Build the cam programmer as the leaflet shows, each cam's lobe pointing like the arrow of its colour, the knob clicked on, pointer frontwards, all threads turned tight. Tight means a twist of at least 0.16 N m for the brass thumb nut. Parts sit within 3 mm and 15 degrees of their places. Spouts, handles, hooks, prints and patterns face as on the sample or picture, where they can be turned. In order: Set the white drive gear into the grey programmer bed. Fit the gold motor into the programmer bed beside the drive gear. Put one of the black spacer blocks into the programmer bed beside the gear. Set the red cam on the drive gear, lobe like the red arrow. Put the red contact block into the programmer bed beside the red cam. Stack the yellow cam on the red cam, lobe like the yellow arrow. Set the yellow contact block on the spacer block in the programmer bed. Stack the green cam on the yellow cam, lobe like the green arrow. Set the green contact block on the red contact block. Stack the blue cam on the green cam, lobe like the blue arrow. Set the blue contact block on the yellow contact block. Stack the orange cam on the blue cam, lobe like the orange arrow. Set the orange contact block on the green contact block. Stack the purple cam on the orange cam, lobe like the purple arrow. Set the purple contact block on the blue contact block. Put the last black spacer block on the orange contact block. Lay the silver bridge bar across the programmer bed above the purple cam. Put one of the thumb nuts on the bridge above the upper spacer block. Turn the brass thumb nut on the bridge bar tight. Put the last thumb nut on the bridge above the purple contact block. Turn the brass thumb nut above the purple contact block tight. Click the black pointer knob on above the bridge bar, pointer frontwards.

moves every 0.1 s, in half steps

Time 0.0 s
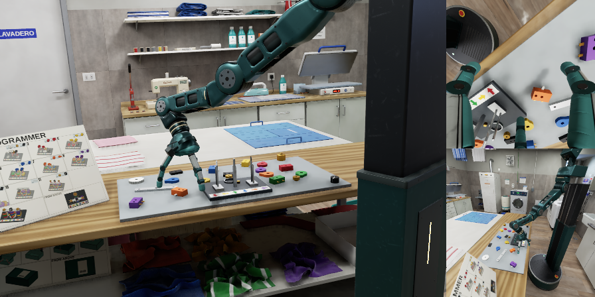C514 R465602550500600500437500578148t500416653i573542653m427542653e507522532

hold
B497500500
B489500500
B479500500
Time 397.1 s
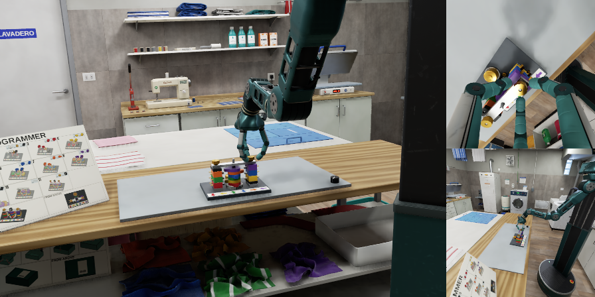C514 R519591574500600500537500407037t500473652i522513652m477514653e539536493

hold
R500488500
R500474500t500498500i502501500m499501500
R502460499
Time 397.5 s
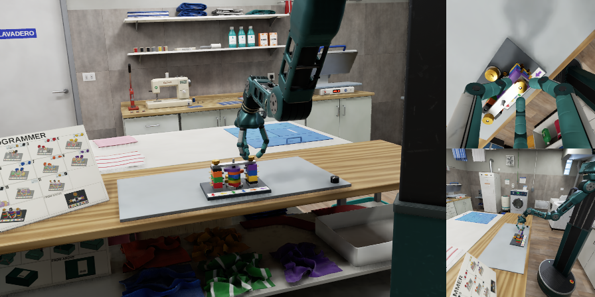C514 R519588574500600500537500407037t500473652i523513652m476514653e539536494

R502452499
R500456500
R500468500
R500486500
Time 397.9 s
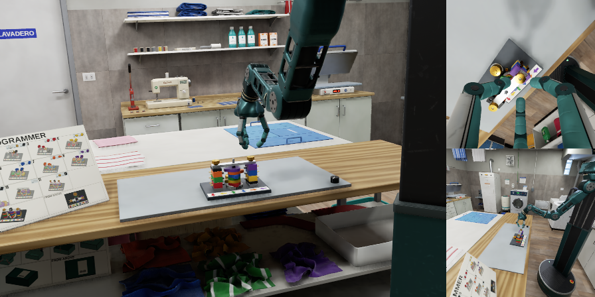C514 R519579574500600500537500407040t500471652i524514652m476514653e539535495

R500496500
hold
hold
B501500499
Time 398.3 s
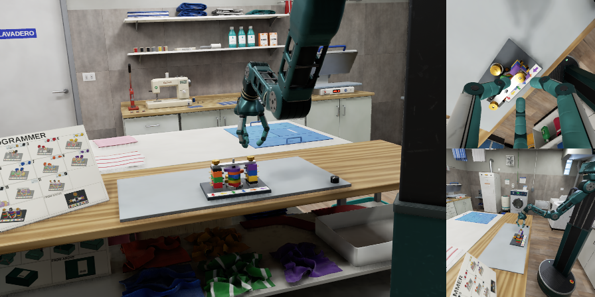C514 R519578574500600500537500407040t500471652i524514652m475514653e539535495

B509500492
B524500481
B539499476
B548500474
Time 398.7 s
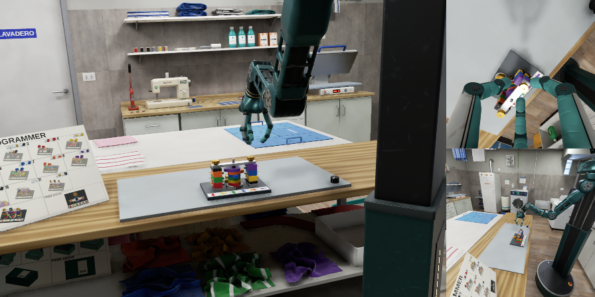C514 R522578584499600500529501404040t500471652i524514652m475514653e536535502

B550500471
B546500471
B535501477
B519501490
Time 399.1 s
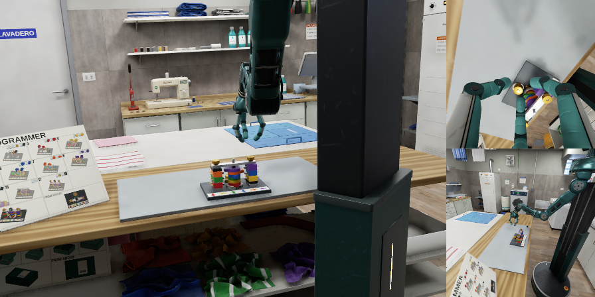C514 R518579600500600499520499402040t500471652i524514652m475514653e526535516

hold
hold
hold
hold
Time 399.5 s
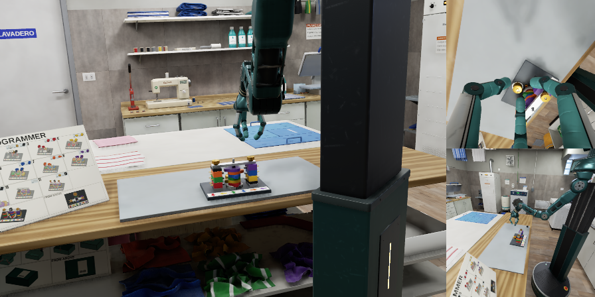C514 R519578598500600500521500402040t500471652i524514652m475514653e525535517

hold
hold
hold
hold
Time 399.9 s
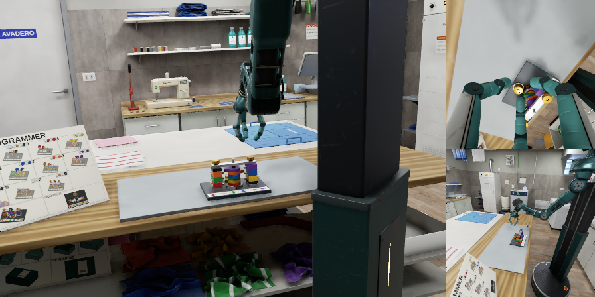C514 R519579599500600500521500402040t500471652i524514652m475514653e525535517

hold
hold
R503502498509500500500 B500500500
R511506496521502500500
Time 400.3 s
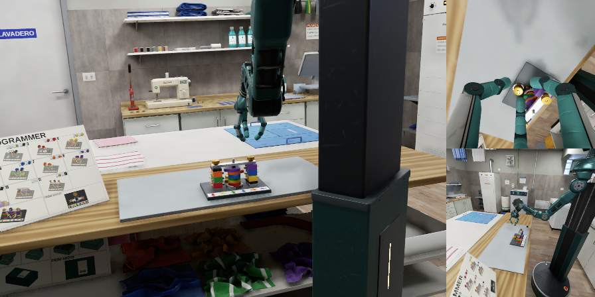C514 R519579599500600505520505402040t500471652i524514652m475514653e525536515

R530512488531506501500
R549516481533508502500
R571524476514510501500
R587530476491514500500
